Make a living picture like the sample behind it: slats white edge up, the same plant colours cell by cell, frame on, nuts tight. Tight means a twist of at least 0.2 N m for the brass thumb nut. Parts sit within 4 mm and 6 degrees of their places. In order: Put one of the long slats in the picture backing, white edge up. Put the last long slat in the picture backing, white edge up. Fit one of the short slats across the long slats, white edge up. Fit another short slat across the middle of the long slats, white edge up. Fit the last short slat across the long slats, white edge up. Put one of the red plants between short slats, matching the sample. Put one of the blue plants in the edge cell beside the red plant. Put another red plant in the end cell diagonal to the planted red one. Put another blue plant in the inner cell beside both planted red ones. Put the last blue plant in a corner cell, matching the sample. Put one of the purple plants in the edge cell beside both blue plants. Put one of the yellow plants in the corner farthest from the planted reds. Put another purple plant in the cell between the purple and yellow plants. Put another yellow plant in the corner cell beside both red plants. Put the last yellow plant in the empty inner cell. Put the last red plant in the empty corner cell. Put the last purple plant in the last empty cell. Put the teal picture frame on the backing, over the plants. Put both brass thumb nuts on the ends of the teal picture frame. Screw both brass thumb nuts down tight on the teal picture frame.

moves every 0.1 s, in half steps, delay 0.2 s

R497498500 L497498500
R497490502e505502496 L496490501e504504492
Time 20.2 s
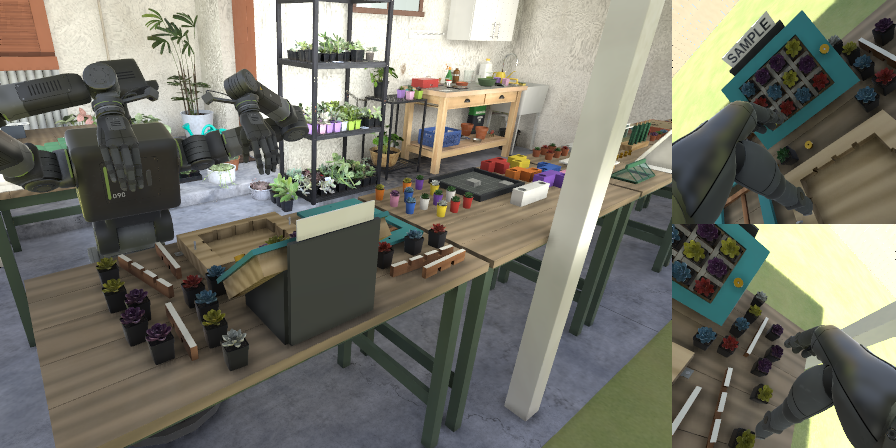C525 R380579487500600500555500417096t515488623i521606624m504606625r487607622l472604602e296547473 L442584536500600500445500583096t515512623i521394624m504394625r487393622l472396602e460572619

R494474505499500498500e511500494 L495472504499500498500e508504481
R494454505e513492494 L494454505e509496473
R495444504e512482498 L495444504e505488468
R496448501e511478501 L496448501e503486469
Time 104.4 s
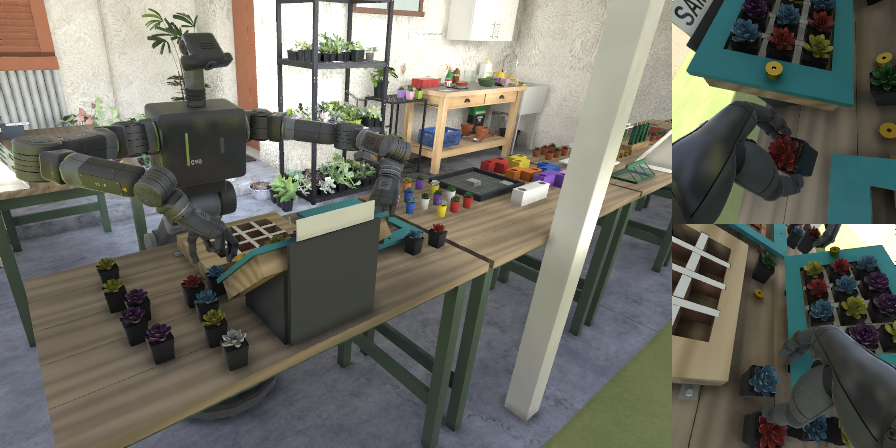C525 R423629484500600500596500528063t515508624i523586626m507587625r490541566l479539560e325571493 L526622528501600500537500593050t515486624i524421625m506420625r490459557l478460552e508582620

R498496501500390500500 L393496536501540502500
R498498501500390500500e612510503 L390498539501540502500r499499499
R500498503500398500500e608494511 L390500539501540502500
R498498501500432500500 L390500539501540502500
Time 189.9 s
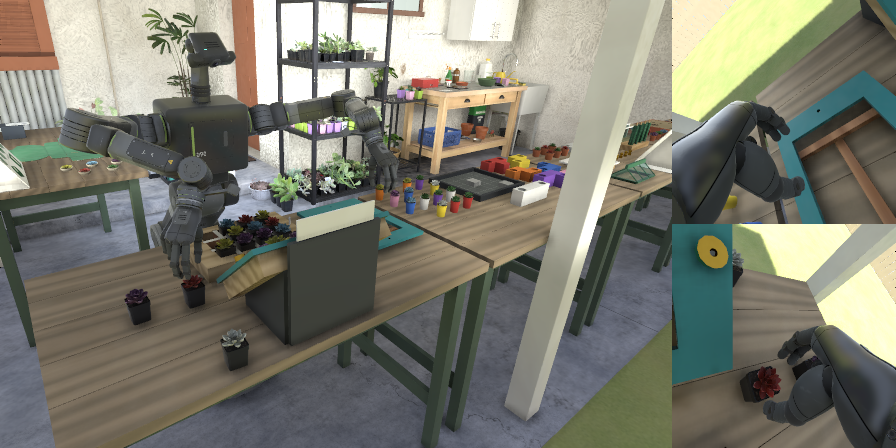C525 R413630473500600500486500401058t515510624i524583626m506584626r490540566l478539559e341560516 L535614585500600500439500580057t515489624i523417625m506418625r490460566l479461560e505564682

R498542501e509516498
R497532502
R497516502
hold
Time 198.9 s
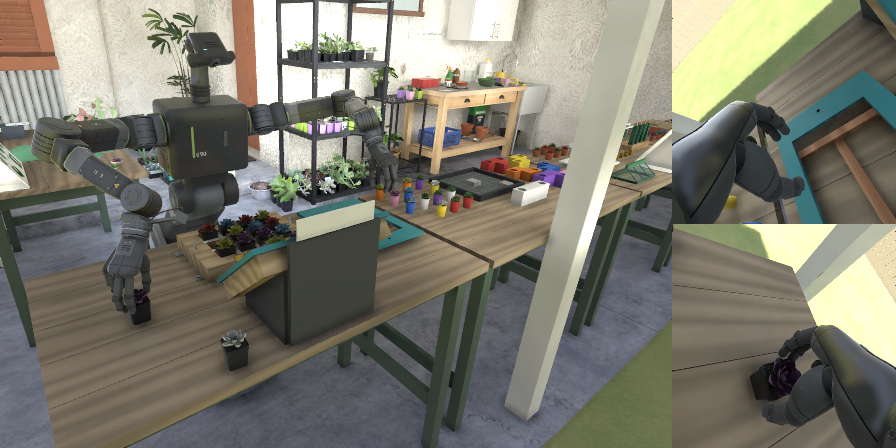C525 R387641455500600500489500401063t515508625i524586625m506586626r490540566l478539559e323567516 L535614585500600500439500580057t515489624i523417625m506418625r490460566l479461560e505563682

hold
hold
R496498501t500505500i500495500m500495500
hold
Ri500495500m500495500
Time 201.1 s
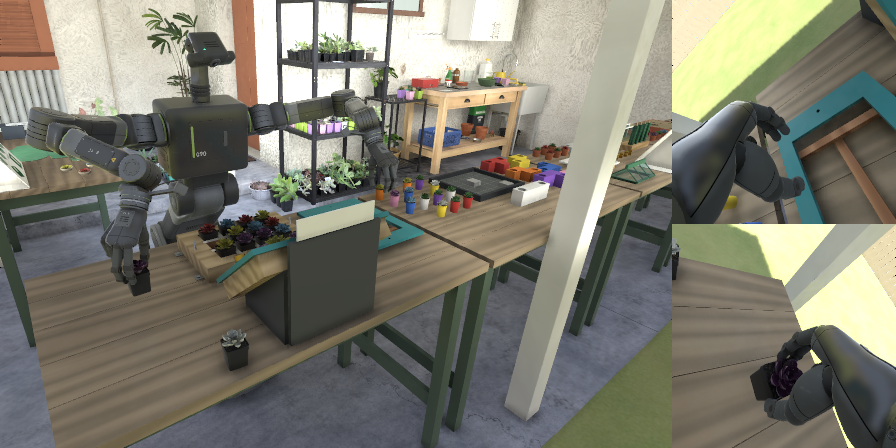C525 R388623460500600500489500401051t515513624i524579625m506579625r490541557l479540552e320560518 L535614585500600500440500580057t515489624i523417625m506418625r490460566l479461560e505563682

R536490609
R536496609r500501499l500501499
R536498609502502499500
R536500609e543480499
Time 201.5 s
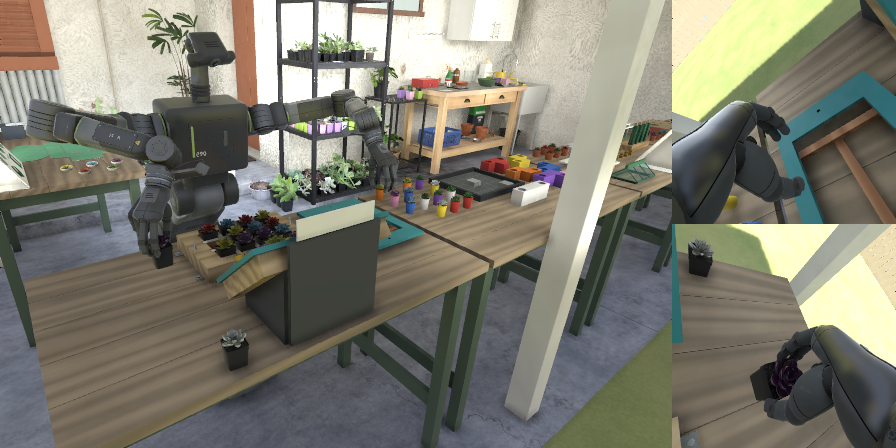C525 R395618480500600499489499401051t515513624i524579625m506579625r490542557l478541552e320555519 L535614585500600500439500580057t515489624i523417625m506418625r490460566l479461560e505563682

R536500609
R538498608
R536498607
R535502608501502502500e575480504
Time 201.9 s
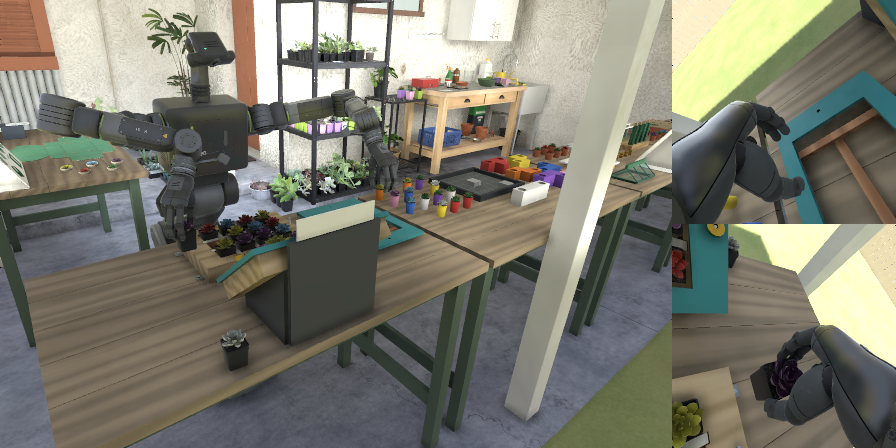C525 R404618505501600499488499401051t515513624i524579625m506579625r490542556l478542551e330551519 L535614585500600500439500580057t515489624i523417625m506418625r490460566l479461560e505563682

R534508606e582484506
R531516600e583492508
R521532568e565508504
R509544534
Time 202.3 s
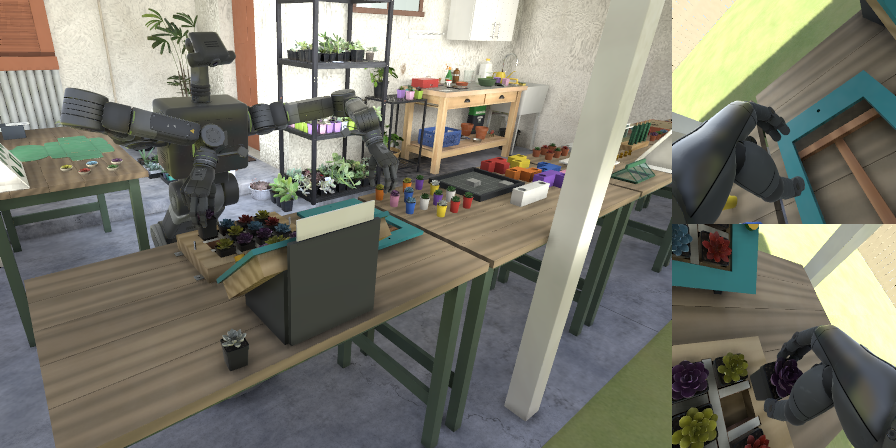C525 R410619524500600499487499401051t515513624i524579625m506579625r490542556l478542551e342548519 L535614585500600500439500580057t515489624i523417625m506418625r490460566l479461560e505563682

R499532508
R497512502502500499500
hold
hold
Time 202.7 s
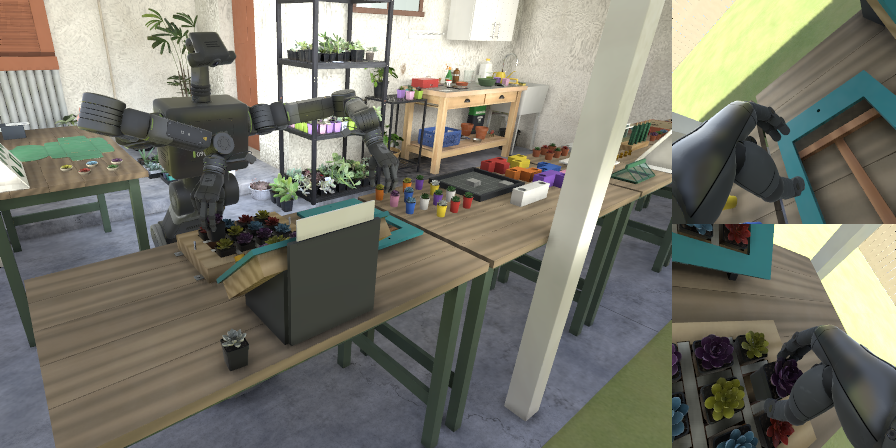C525 R412626530500600500487500401051t515513624i524579625m506579625r490542556l478542551e352551520 L535614585500600500439500580057t515489624i523417625m506418625r490460566l479461560e505563682

hold
R499516498
R498534497
R496546498
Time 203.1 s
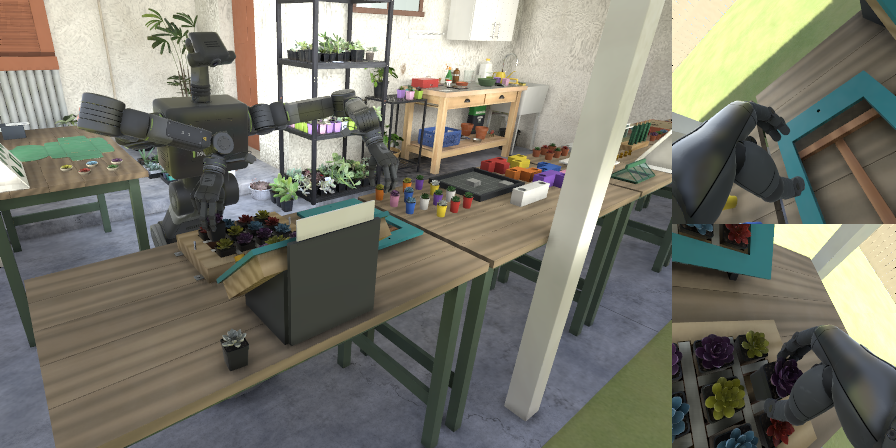C525 R413626531500600500487500401051t515513624i524579625m506579625r490542556l478542551e352551520 L535614585500600500439500580057t515489624i523417625m506418625r490460566l479461560e505563682

R497546500
R498540501
R498532501e516514500
R497516500
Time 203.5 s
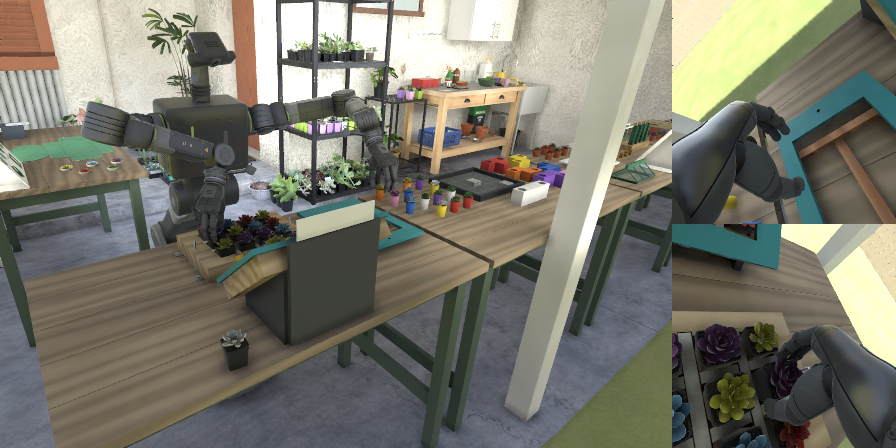C525 R413636530500600500487500401051t515513624i524579625m506579625r490542556l478542551e354556518 L535614585500600500439500580057t515489624i523417625m506418625r490460566l479461560e505563682

hold
hold
R497498502
hold
R498500501t500506500i499497500m500497500 L493500498500506500500t500495500i500504500m500504500
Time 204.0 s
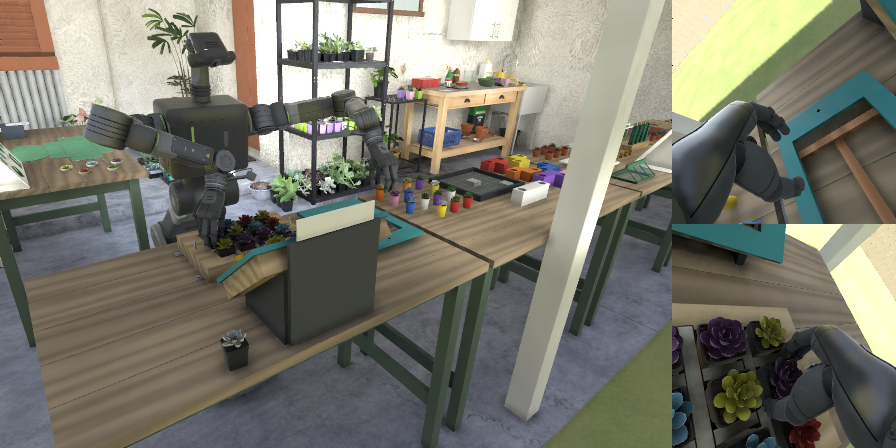C525 R413639530500600500487500401051t515513624i524579625m506579625r490542556l478542551e355558518 L535614585500600500439500580057t515489624i523417625m506418625r490460566l479461560e505564682

Rt501500500i500499500m500499500 L483504495500516500500i500502500m500502500r500500499l500500499
Rt500499500i500501500m500501500 L474508490500526500500t500499500i500502500m500502500r499500500
Rt500499500i500502500m500502500 L467510488500534500500t500499500i500501500m500501500
R497486500t500498500i500503500m500503500 L465512485500538500500t500494499i500504500m500504499r500500499l500499499
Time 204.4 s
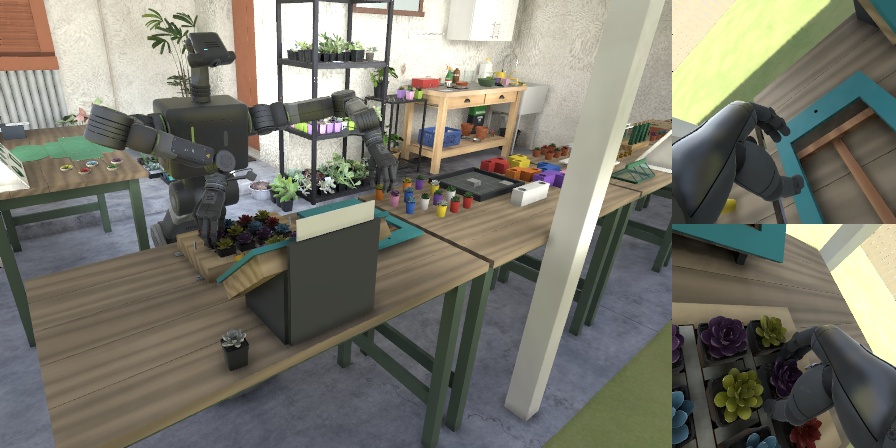C525 R413639530500600500487500401052t515512625i524579625m506579626r490542556l478542551e355558518 L534615584500600500443500582051t515486625i523420625m506420625r490460566l479461560e505564682

R497466500 L463514486500540500500t500499500i500501500m500501500r500499500l500500501
R496438498500496500500 L463514486500540500500t500495500i500503500m500503500r500499499l501500500
R493414495500488500500m500501500r500500503l501498502 L464514487500540500500t500502500i500499500m500499500r500500501l500500501e501502492
R482414474500478500500t500501500r500499504l500499503 L463512486500538500500
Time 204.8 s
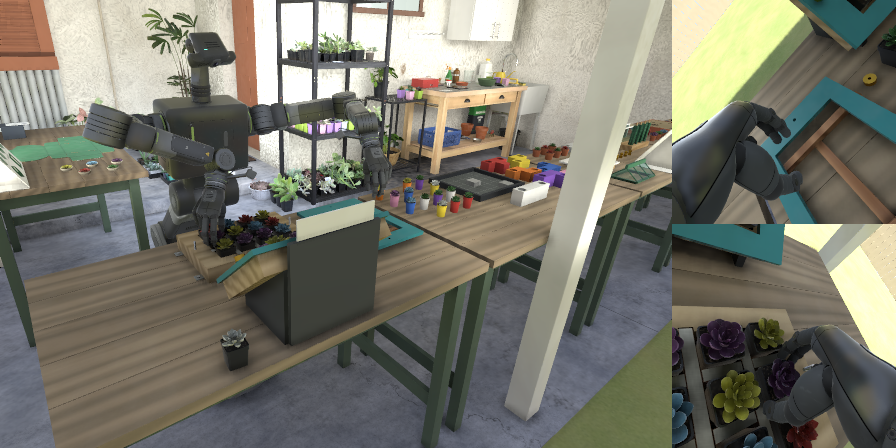C525 R413635530500600500487500401057t515510625i524582625m506582626r490542556l478542551e353555519 L527618581500600500469500595046t515483624i523422625m506422625r490460565l478461559e506566681

R464434439500470500500r500498507l501498506 L463512486500540500500i500499500
R449462413500468500500l500499504e371500498 L462514484500540500500
R443478403500468500500r500500504e367516504 L465514485500540500500
R443484403500468500500r500500502l500500502e375528510 L465514485499538498500
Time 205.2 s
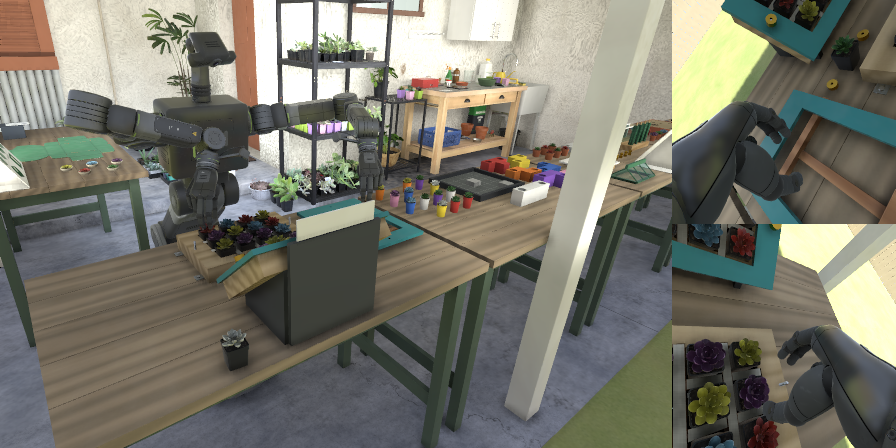C525 R410621525500600500500500400057t515510625i524582625m506583626r490541560l478540554e340550519 L521621579500600500493500600047t515484624i523421625m506422625r490460566l478461560e506566679

R443488403500470500500r500500502e384536516 L464516487500540500500
R443488403499470498500r500500502e399536521 L464514487500540500500
R444488404499470498500l501500501e412534524 L466512486500540500500
R443488403498470501500r500500501e429530523 L466512486498538501500
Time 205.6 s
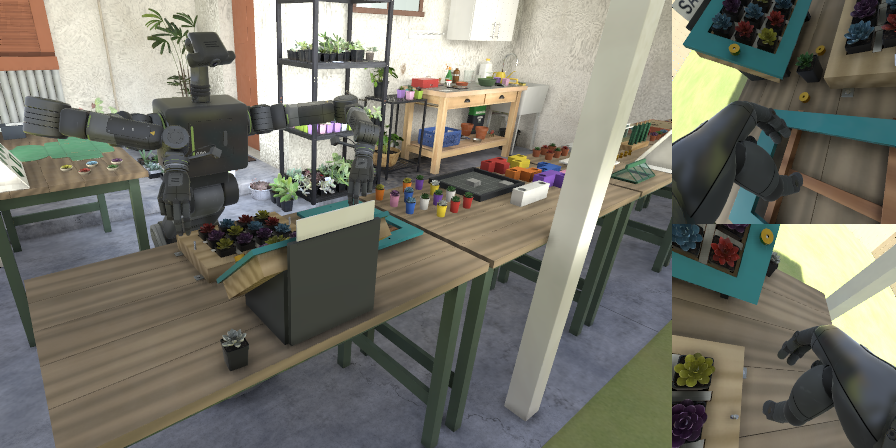C525 R398618505500600501522501402057t515510625i524582625m506583626r490540564l478540558e315554521 L514624576500600500520500598048t515484624i523421625m506422625r490460566l478461560e507568674

R443490403498470501500e439526523 L464516487500538500500
R444488401499470498500l500499501 L464514487500540500500
R444488404499470498500 L466514486500540500500
R449490413498472501500 L466514486500538500500
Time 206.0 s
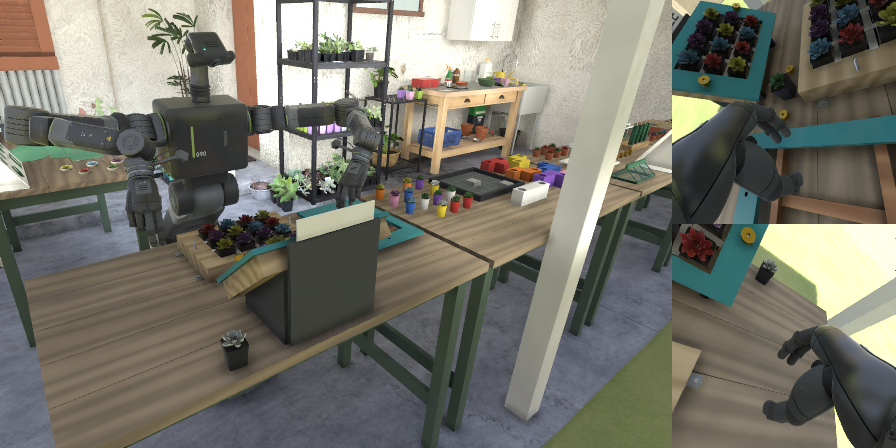C525 R387616485500600501542501409057t515511625i524582625m506583626r490541566l479540559e300560525 L507627573500600500546500589048t515484624i523421625m506422625r490460566l478461560e508570668

R458490428498476501500 L466514486500538500500
R471492451497484500500 L468514489500536500500e499506460
L473512491500532500500e498504466
R496496498 L481506495500522500500e498504476
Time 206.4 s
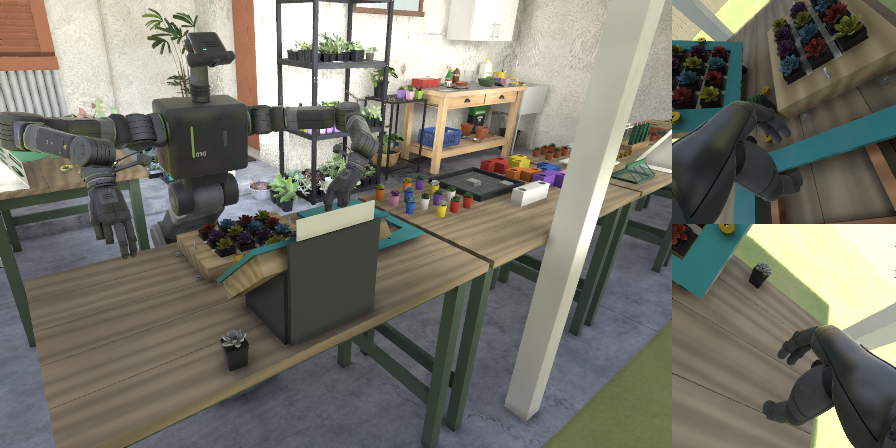C525 R376614465500600501559501419057t515511625i524582625m506583626r490540566l479539560e295565527 L499631569500600500571500570048t515484624i523421625m506422625r490460566l478461560e509573659

L489502499500512500500e499504486
L498498501e499500496
Le499496498
hold
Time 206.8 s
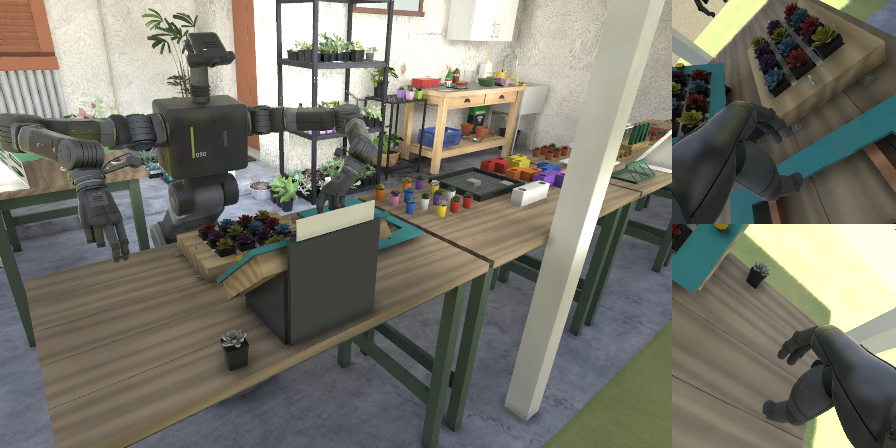C525 R375614464500600500560500420057t515511625i524582625m506583626r490540566l479539560e295565527 L496633568500600500580500560048t515484624i523421625m506422625r490460566l478461560e508574655

hold
hold
hold
L501498504
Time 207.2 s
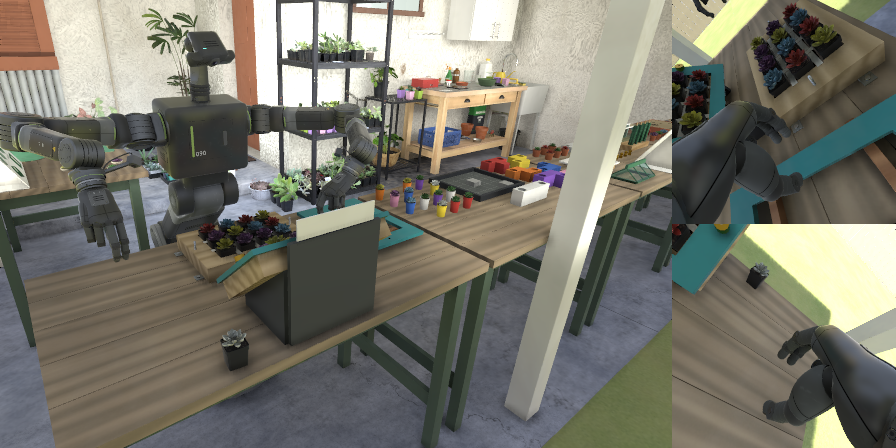C525 R375614464500600500560500420057t515511625i524582625m506583626r490540566l479539560e295564527 L496633568500600500580500560048t515484624i523421625m506422625r490460566l478461560e508573655

R502496503 L504498505
hold
R501496504
hold
hold
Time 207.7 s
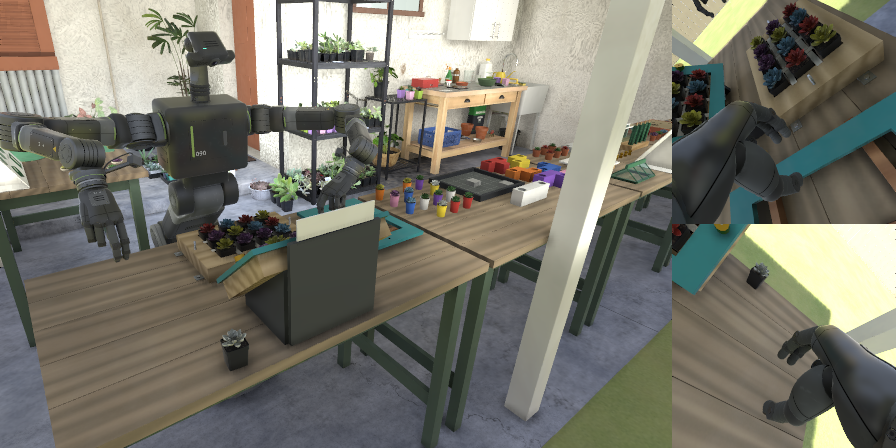C525 R376614464500600500560500420057t515511625i524582625m506583626r490540566l479539560e295564527 L497633568500600500580500560048t515484624i523421625m506422625r490460566l478461560e508573655

L497516502
L496536501
L496550501
L498552501
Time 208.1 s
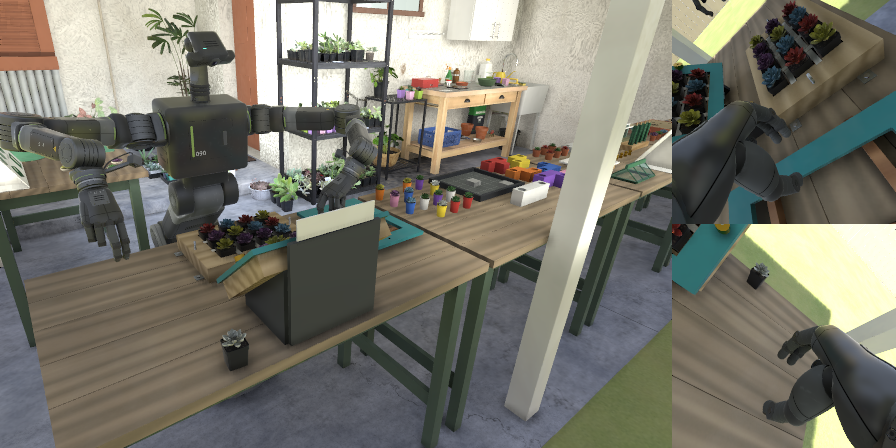C525 R376614464500600500560500420057t515511625i524582625m506583626r490540566l479539560e295564527 L496636568500600500580500560048t515484624i523421625m506422625r490460566l478461560e508575655

L500544503
L500536503
L498518501
hold
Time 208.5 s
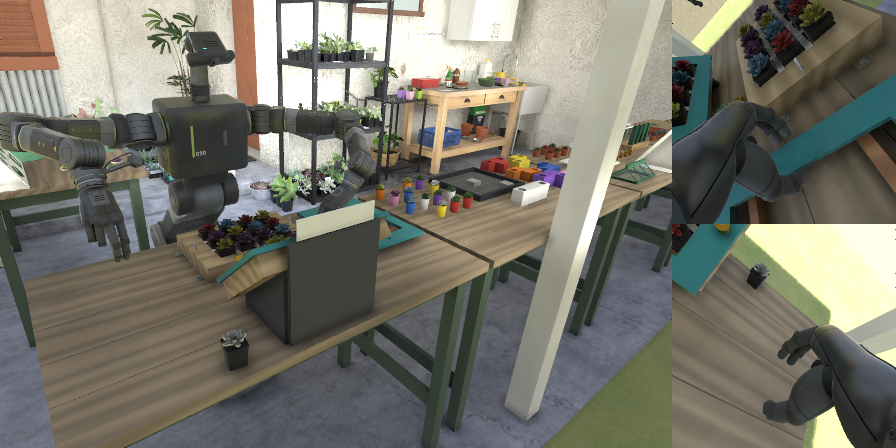C525 R376614464500600500560500420057t515511625i524582625m506583626r490540566l479539560e295564527 L496646568500600500580500560048t515484624i523421625m506422625r490460566l478461560e508580654

hold
hold
Lt500495500i500505500m500504500
hold
Lm500504500
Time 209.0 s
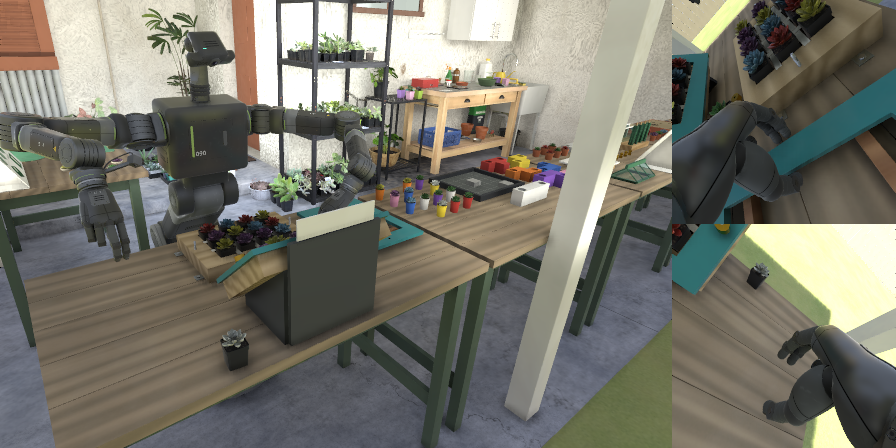C525 R376614464500600500560500420057t515511625i524582625m506583626r490540566l479539560e295564527 L496647568500600500580500560046t515484624i523422625m506422625r490460566l478461560e508580654

Lt500496500i500504500m500504500
Lt500501500i500504500m500504500
Li500504500m500504500
Lt500499500i501500500m500499500
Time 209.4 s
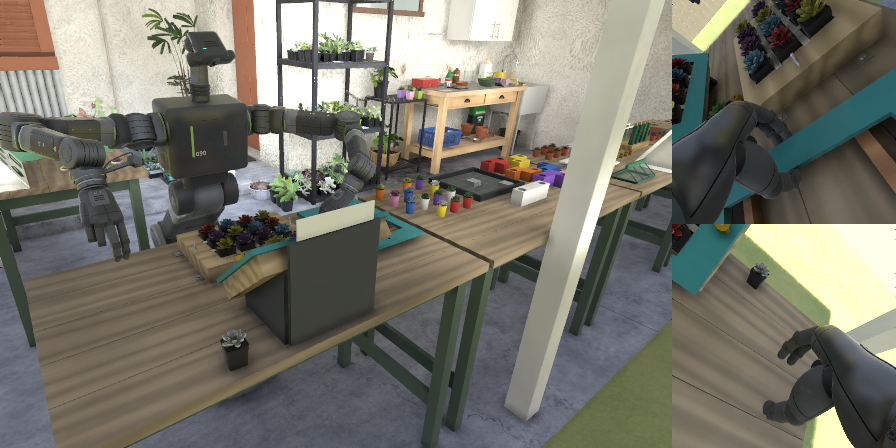C525 R376614464500600500560500420057t515511625i524582625m506583626r490540566l479539560e295564527 L496647568500600500580500560037t515480624i523428625m506428625r490460566l478461560e508580654

Lt501484497i499506498m500505498r500500498l501500499
Lt503469492i498513497m500512496r500500497l501500497
Lt504461486i498519495m500518494
Lt504464486r500500497l501500497
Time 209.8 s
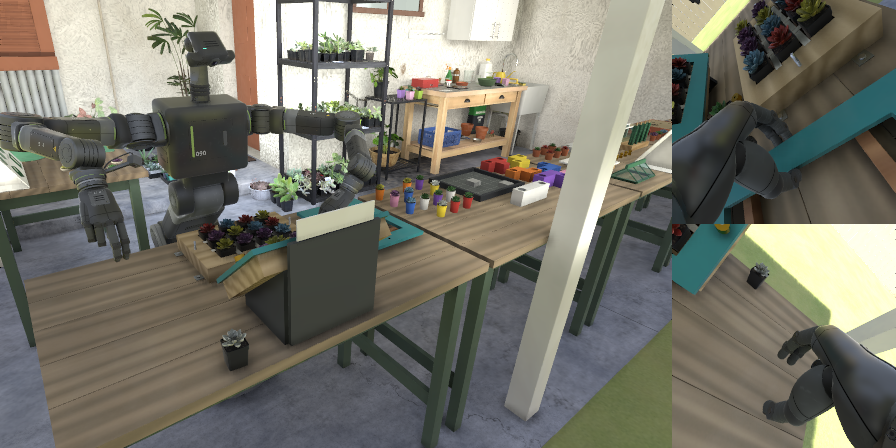C525 R376614464500600500560500420057t515511625i524582625m506583626r490540566l479539560e295564527 L496647568500600500580500560035t515479624i524429625m506429625r490460565l479461559e508580654

L500494503t504463486i498521494m499519493r500500497l501499497
L500478503500498500500
L500454503500494500500r500500497l500500498e502476509
L500428503500484500500t504462485l500500498e502462519
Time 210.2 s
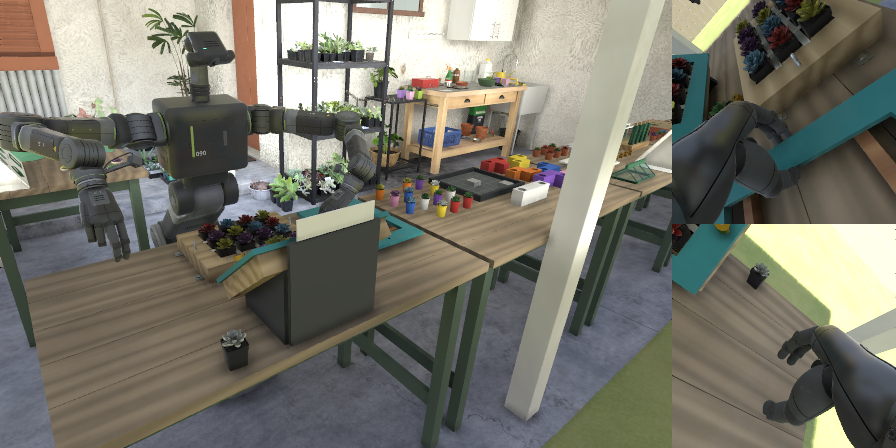C525 R376614464500600500560500420057t515511625i524582625m506583626r490540566l479539560e295564527 L496646568500600500580500561033t515477624i524430625m506430625r490460561l479460555e508580654

L497416500500472500500i498519494r500499497l500500498e501458527
L491422492500464497500e499458521
L480442485502462496500r500499498l500499498e497462510
L472464474503462498500e496466495
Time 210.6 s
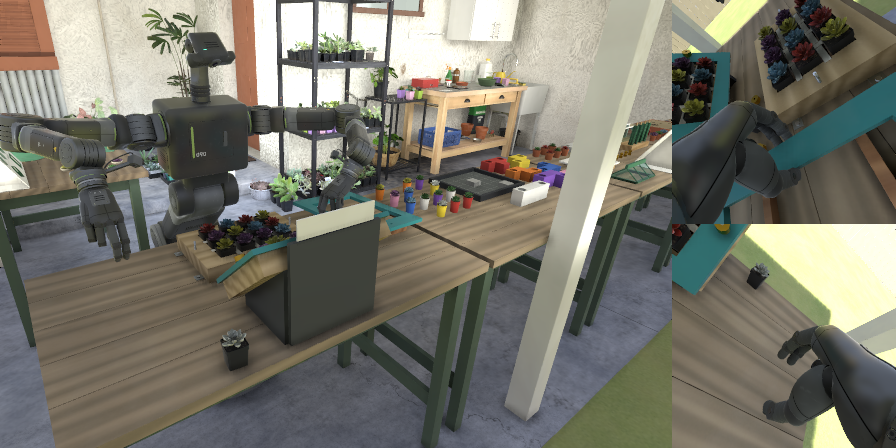C525 R376614464500600500560500420057t515511625i524582625m506583626r490540566l479539560e295565527 L496633568500600499571501571033t515478625i524431625m506430624r490460558l479460553e509574658

L465476466503462498500e495468481
L458484460502462499500r499499499l500499499e493464472
L453486458502462499500e490460462
R500498503 L451490457502460499500e486456457
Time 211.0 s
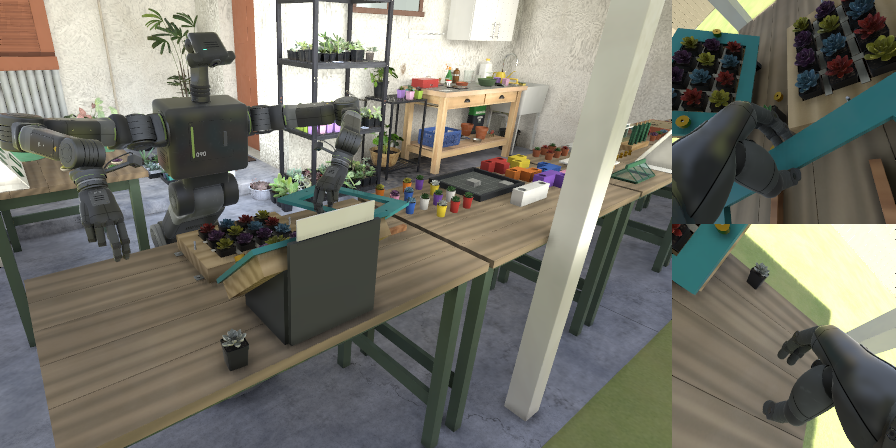C525 R376614464500600500560500420057t515511625i524582625m506583626r490540566l479539560e295565527 L489626561501600501547499588033t515478625i524431625m506430624r490459557l478459551e508565657

L451490455502460499500m499517494r500498499e483454450
L450496453503460500500e478454441
L448496452503460500500e471450431
L448496452503460500500
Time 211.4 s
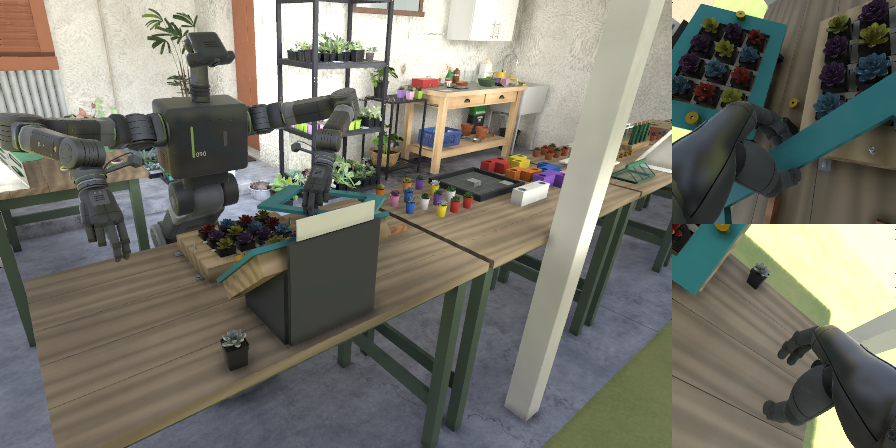C525 R376614464500600500560500420057t515511625i524582625m506583626r490540566l479539560e295565527 L479625551501600502521498598033t515478625i524431625m506430624r490457556l478458551e504557647

L447494453502460499500
L448498454504460499500
L450496453503460500500
L450496453503460500500e449480420
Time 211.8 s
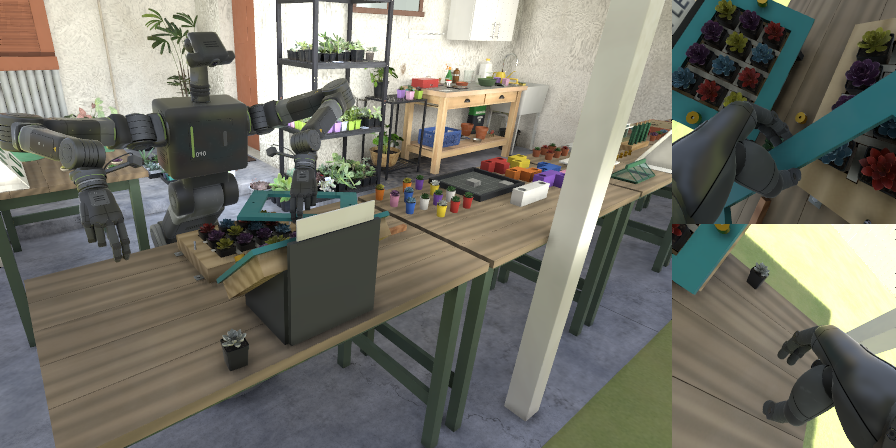C525 R376614464500600500560500420057t515511625i524582625m506583626r490540566l479539560e295565527 L468625541501600503494497600033t515478625i524431625m506430624r490457555l478458551e497549633

L450496453501460502500e446484423
L450496453501460502500e442490424
L451498455501460502500
L451498455503460500500e445516428
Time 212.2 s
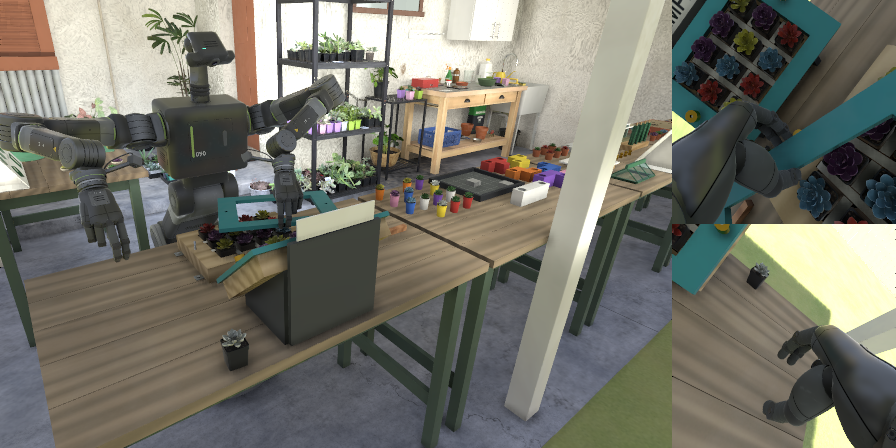C525 R376614464500600500560500420057t515511625i524582625m506583626r490540566l479539560e295565527 L458625531499600503467497594033t515478625i524431625m506430624r490457555l478458551e487546618

L455500459503462500500e453524438
L466510471501470502500e459524448
L479514483501478502500
L492512496502486503500
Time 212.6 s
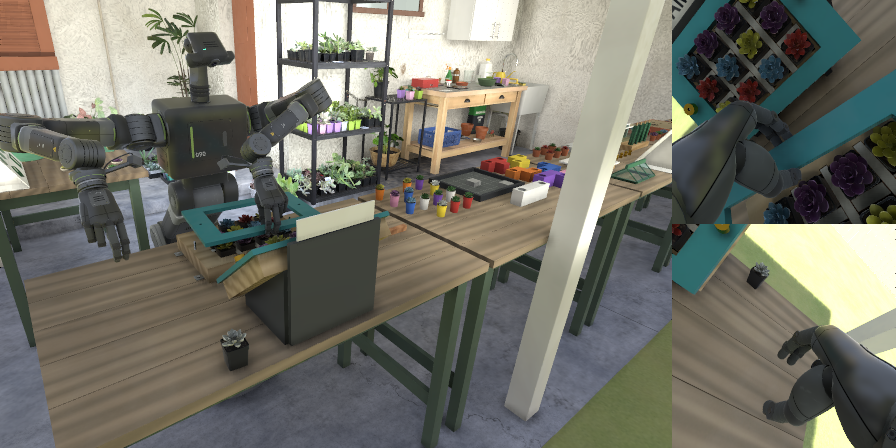C525 R376614464500600500560499420057t515511625i524582625m506583626r490540566l479539560e295564527 L449626522498600503444496583033t515478625i524431625m506431624r490457555l478458551e477549605

R501494502500500500500
R500496503
hold
hold
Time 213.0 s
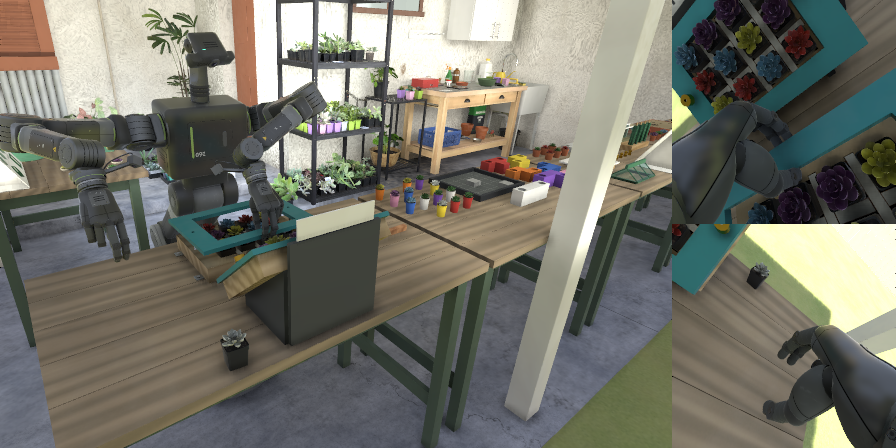C525 R376614464500600500560500420057t515511625i524582625m506583626r490540566l479539560e295565527 L448628521497600504439495579033t515478625i524431625m506431624r490457555l478458551e475551603

L501516502504502505500
L503534500505504506500
L504540502
L502528503
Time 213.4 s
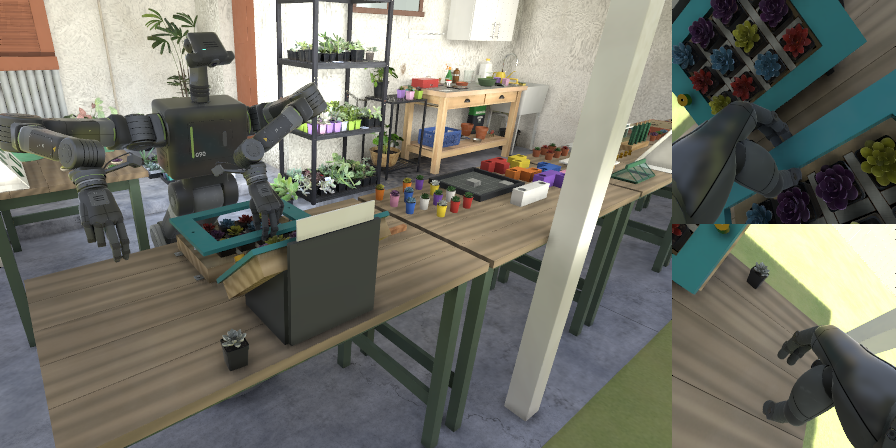C525 R375614464500600500560500420057t515511625i524582625m506583626r490540566l479539560e295565527 L448630521496600505440494580033t515478625i524431625m506431624r490457555l478458551e475551603

R501496504 Le506520498
L498504504501500502500
L500498503t503460484
L500496503
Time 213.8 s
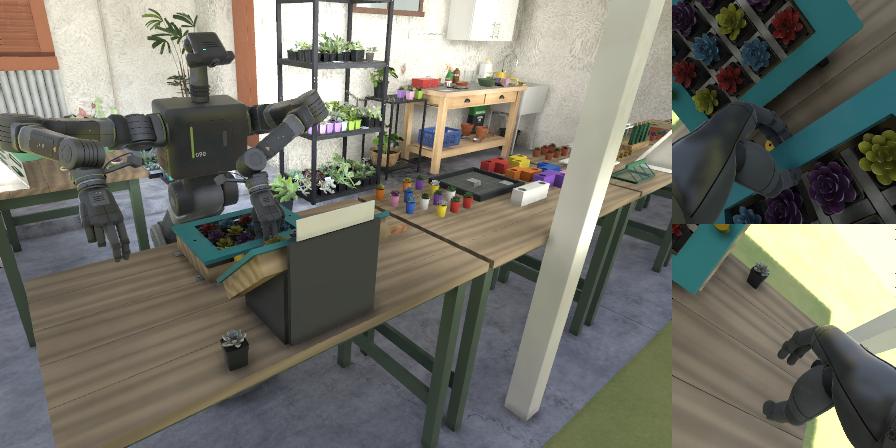C525 R376614464500600500560500420057t515511625i524582625m506583626r490540566l479539560e295565527 L448636521495600506441492580033t515478625i524431625m506431624r490457555l478458551e477557602

hold
hold
L500504503
L500512503
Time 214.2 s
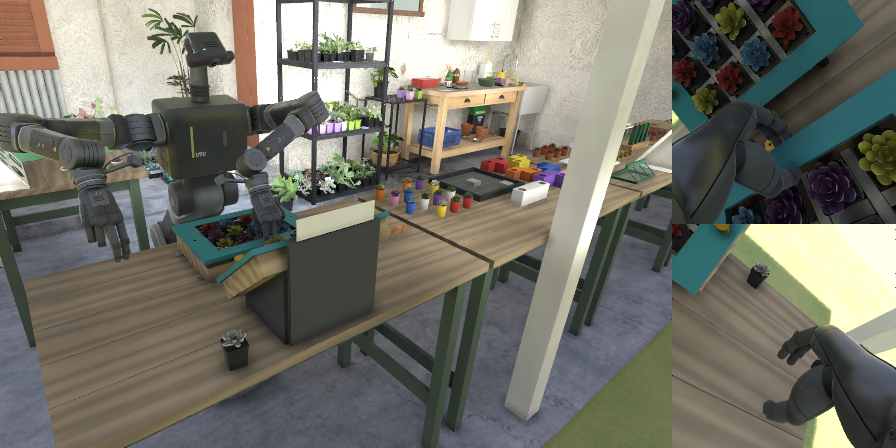C525 R376614464500600500560500420057t515511625i524582625m506583626r490540566l479539560e295565527 L448636521495600506441492580033t515478625i524431625m506431624r490457555l478458551e477557602

L500518503
L500514503
L501508504
hold
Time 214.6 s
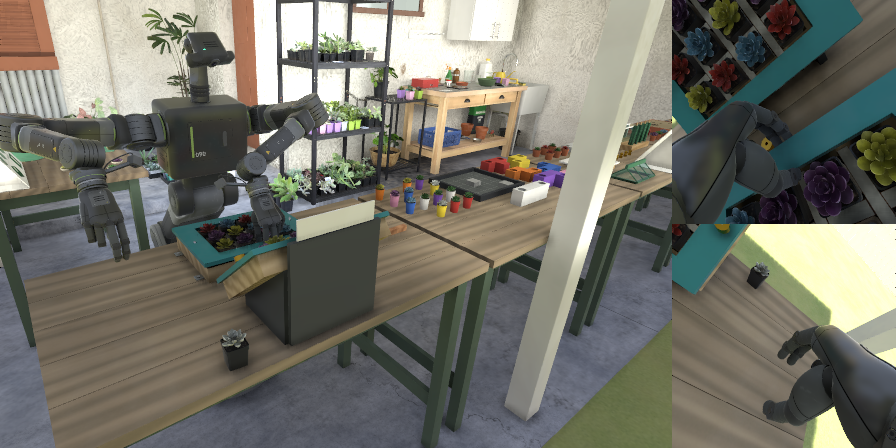C525 R376614464500600500560500420057t515511625i524582625m506583626r490540566l479539560e295565527 L448639521494600506441492580033t515478625i524431625m506431624r490457555l478458551e477559601

hold
hold
L501498502500500500500t501479495i499510498m500508498
Lt499500500i500501500m500501500
Lt500501500i500499500m500499500
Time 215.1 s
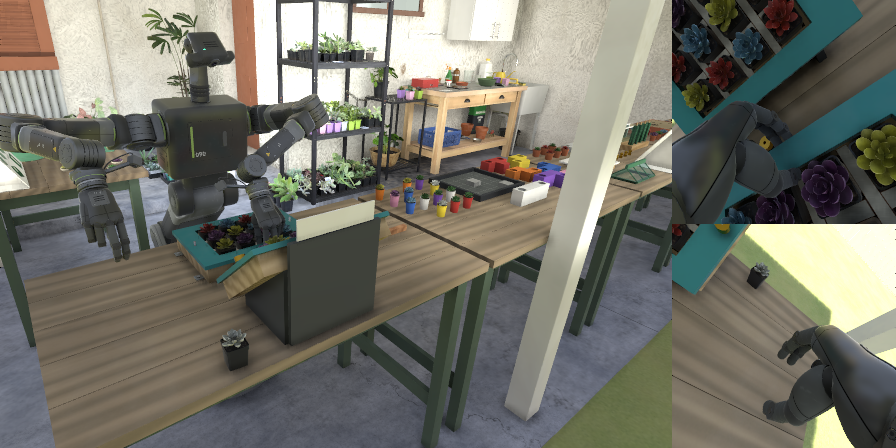C525 R376614464500600500560500420057t515511625i524582625m506583626r490540566l479539560e295565527 L448640521495600505441493580033t515479625i524431625m506430624r490457555l478458551e477560601

L500492503t500501500i500498500m500498500
L501478504t500501500i500498500m500498500
L501456504i500497500m500498500e497474505
L501430504t500506499i500494500m500494500r500502504l500501503e497458512
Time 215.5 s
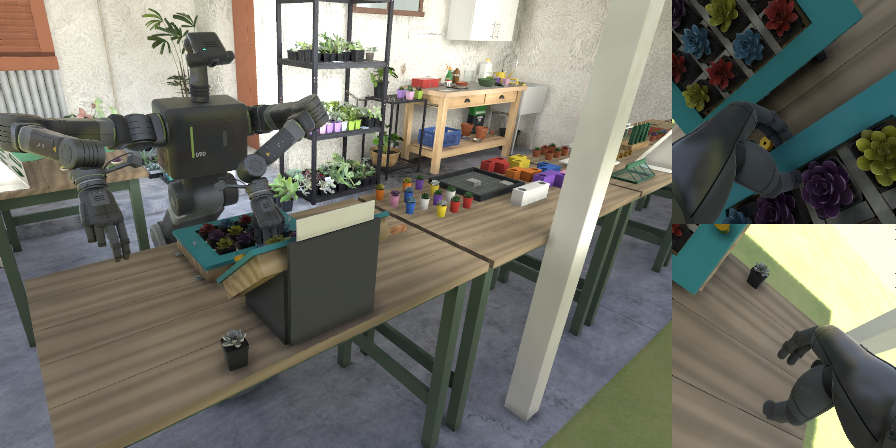C525 R376614464500600500560500420057t515511625i524582625m506583626r490540566l479539560e295565527 L448639521495600506441492580038t515481625i524428625m506428625r490457555l478458551e477560601

L507412505t500503499i500496500m500495500e501452520
L538426516499500498500t500501499m500498500r500502507l501502506
L571454528498500497500t500498500r500500504l501501503
L596474536r500500503
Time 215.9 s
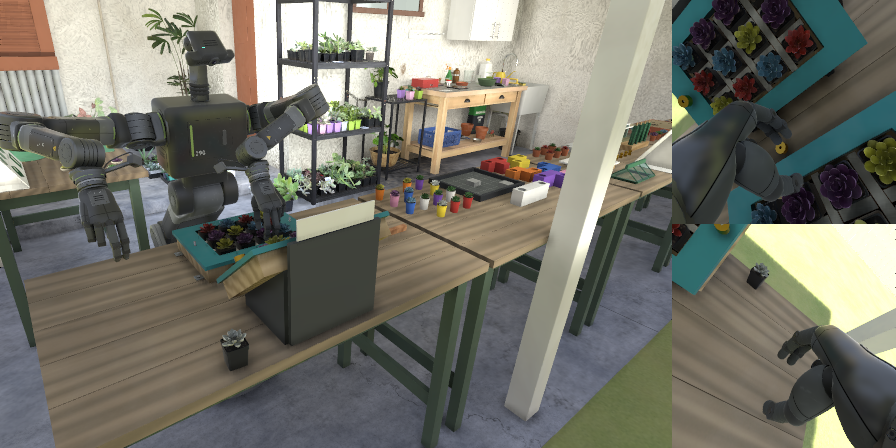C525 R375614464500600500560500420057t515511625i524582625m506583626r490540566l479539560e295564527 L451624522495600505441493580046t515485624i524423625m506423625r490459560l478460554e478551605

L600488538496500498500r500500502l500500502e551496561
L600496538r500500502e547502559
L600498538498498497500m501500500r500500502e543506558
L600502538r500500502l500500502e539508556
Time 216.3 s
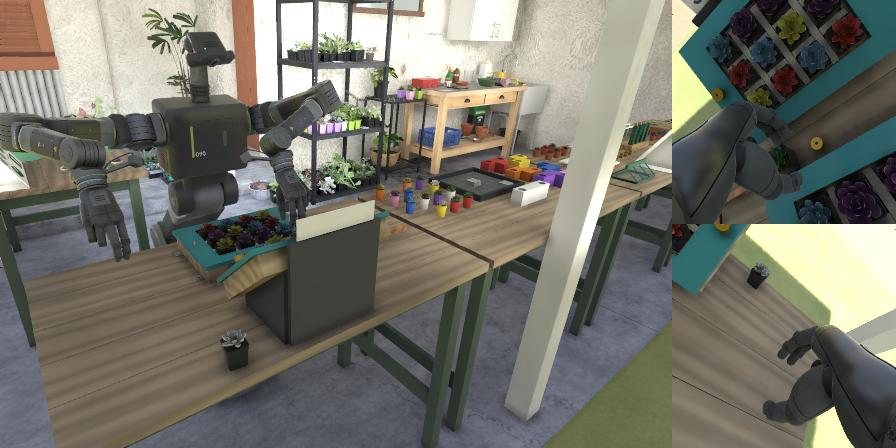C525 R376614464500600500560500420057t515511625i524582625m506583626r490540566l479539560e295564527 L468621528496600503441496580044t515483624i524424625m506424625r490459563l478460557e487550615

L598512537498500497500e536514551
L591528534498500497500r500501501e533524545
L579546532498500497500l501500501e529532536
L553556522498500497500e519530518
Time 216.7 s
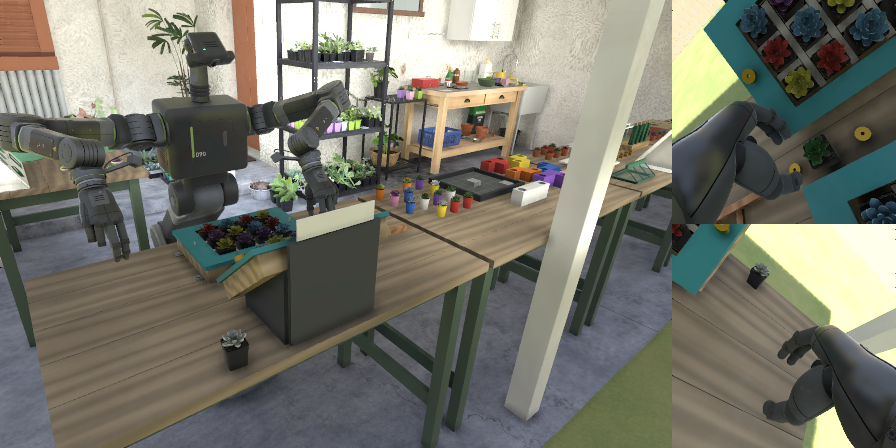C525 R376614464500600500560500420057t515511625i524582625m506583626r490540566l479539560e295565527 L488623535498600502440498580044t515483624i524423625m507424625r490459566l478461559e495551627

L528554513
L509530505
hold
L500500503
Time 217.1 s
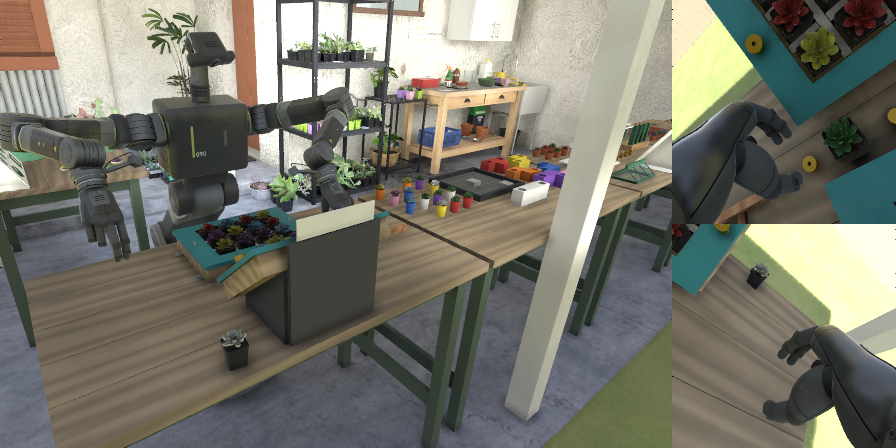C525 R376614464500600500560500420057t515511625i524582625m506583626r490540566l479539560e295564527 L498634539500600501440499580044t515483624i524424625m507424625r490460566l479461560e499557631

hold
hold
L500518503t500495500i500505500m500504500
L498542501
L498560501t500499500i499501500m500501500
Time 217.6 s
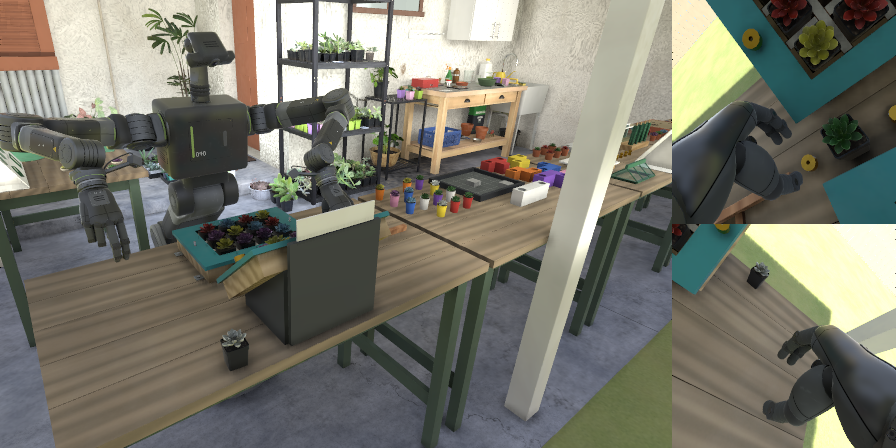C525 R376614464500600500560500420057t515511625i524582625m506583626r490540566l479539560e295565527 L498635539500600500440500580044t515483624i524424625m507424625r490460566l479461560e500558631

L501560502499498498500t501491498i499504499m499504499r500500499l500500499
L500552503t500499500i500501500m500501500r500500501l500501500e499528486
L500540503t500494499i500504500m500503500r500500499l500500499e498522488
L500522503t501487497i499508499m500507499r500500497l500500498e499510496
